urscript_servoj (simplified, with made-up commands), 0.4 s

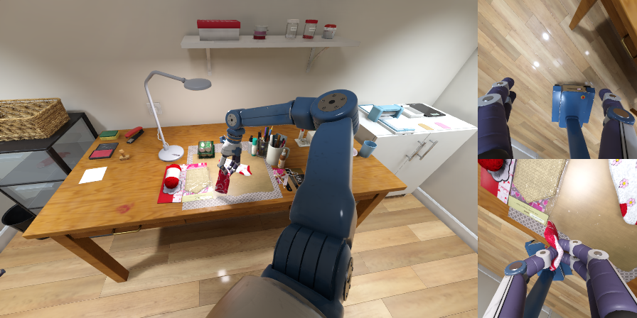R joints 159 67 92 -51 -65 100, 475 -477 138, 4 26 -97, -25 -93 -26, 0, tips 0 -7 144, 12 7 146, -12 8 145. L joints 130 0 65 0 -64 90, 659 226 197, 0 0 -100, 0 -100 0, 126, tips 0 75 145, 12 -74 147, -12 -74 147. Torso joints 658. Camera 127 -67 678, 43 -61 -66, -81 -59 2
right: servoj([2.7809, 1.1663, 1.6099, -0.8947, -1.1353, 1.7516])
right: rq_move(255)
right: set_thumb([0.000, -0.007, 0.144])
right: set_index([0.012, 0.007, 0.146])
right: set_middle([-0.012, 0.008, 0.145])
left: servoj([2.2635, 0.0003, 1.1367, -0.0006, -1.1107, 1.5717])
left: rq_move(0)
left: set_thumb([0.000, 0.075, 0.145])
left: set_index([0.012, -0.074, 0.147])
left: set_middle([-0.012, -0.074, 0.147])
set_torso([0.658])

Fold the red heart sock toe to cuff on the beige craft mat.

right: servoj([2.7008, 1.2018, 1.5620, -0.9507, -1.0938, 1.7072])
right: set_thumb([0.000, 0.000, 0.141])
right: set_index([0.012, 0.001, 0.143])
right: set_middle([-0.012, 0.003, 0.143])
left: servoj([2.2625, 0.0005, 1.1351, -0.0007, -1.1114, 1.5715])
